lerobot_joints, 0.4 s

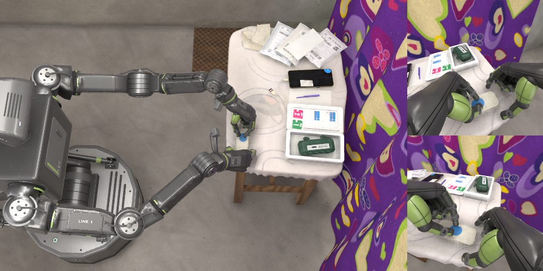R joints 77 5 -70 52 -124 49 -117, 695 68 19, 5 55 -83, 100 -9 0, 45, tips 15 6 124, 15 87 125, 6 44 74, -10 41 66, -21 39 60. L joints 66 12 -21 53 48 -73 15, 699 120 40, -5 -48 -88, -99 11 0, 0, tips 16 -35 123, 16 -57 124, 6 -43 74, -10 -40 65, -21 -39 59. Torso joints 155. Camera 640 -531 1610, -5 38 -92, 100 4 -3
{"right_j1.pos": 77.3, "right_j2.pos": 5.0, "right_j3.pos": -69.8, "right_j4.pos": 51.5, "right_j5.pos": -123.9, "right_j6.pos": 49.3, "right_j7.pos": -116.5, "right_grip.pos": 47, "right_thumb_x.pos": 15.2, "right_thumb_y.pos": 5.7, "right_thumb_z.pos": 124.2, "right_index_x.pos": 15.0, "right_index_y.pos": 87.4, "right_index_z.pos": 125.3, "right_middle_x.pos": 6.1, "right_middle_y.pos": 43.6, "right_middle_z.pos": 74.2, "right_ring_x.pos": -10.0, "right_ring_y.pos": 40.5, "right_ring_z.pos": 66.3, "right_little_x.pos": -21.0, "right_little_y.pos": 38.7, "right_little_z.pos": 60.0, "left_j1.pos": 65.8, "left_j2.pos": 11.8, "left_j3.pos": -21.5, "left_j4.pos": 52.9, "left_j5.pos": 47.6, "left_j6.pos": -73.2, "left_j7.pos": 15.2, "left_grip.pos": 0, "left_thumb_x.pos": 15.7, "left_thumb_y.pos": -35.3, "left_thumb_z.pos": 123.2, "left_index_x.pos": 16.2, "left_index_y.pos": -56.7, "left_index_z.pos": 123.9, "left_middle_x.pos": 6.3, "left_middle_y.pos": -43.3, "left_middle_z.pos": 73.7, "left_ring_x.pos": -9.8, "left_ring_y.pos": -40.2, "left_ring_z.pos": 65.4, "left_little_x.pos": -21.5, "left_little_y.pos": -39.1, "left_little_z.pos": 59.2, "t1.pos": 154.5}

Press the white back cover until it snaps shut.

{"right_j1.pos": 77.3, "right_j2.pos": 5.0, "right_j3.pos": -69.8, "right_j4.pos": 51.5, "right_j5.pos": -123.9, "right_j6.pos": 49.2, "right_j7.pos": -116.5, "right_grip.pos": 47, "right_thumb_x.pos": 15.3, "right_thumb_y.pos": 5.6, "right_thumb_z.pos": 124.3, "right_index_x.pos": 15.3, "right_index_y.pos": 87.5, "right_index_z.pos": 125.4, "right_middle_x.pos": 6.1, "right_middle_y.pos": 43.6, "right_middle_z.pos": 74.1, "right_ring_x.pos": -10.1, "right_ring_y.pos": 40.6, "right_ring_z.pos": 65.8, "right_little_x.pos": -20.7, "right_little_y.pos": 38.6, "right_little_z.pos": 60.0, "left_j1.pos": 64.6, "left_j2.pos": 11.8, "left_j3.pos": -21.4, "left_j4.pos": 53.2, "left_j5.pos": 47.5, "left_j6.pos": -72.3, "left_j7.pos": 14.8, "left_grip.pos": 5, "left_thumb_x.pos": 15.0, "left_thumb_y.pos": -31.9, "left_thumb_z.pos": 124.7, "left_index_x.pos": 15.0, "left_index_y.pos": -61.7, "left_index_z.pos": 126.1, "left_middle_x.pos": 6.3, "left_middle_y.pos": -43.5, "left_middle_z.pos": 73.9, "left_ring_x.pos": -9.9, "left_ring_y.pos": -40.2, "left_ring_z.pos": 65.7, "left_little_x.pos": -21.0, "left_little_y.pos": -39.5, "left_little_z.pos": 59.4, "t1.pos": 154.5}
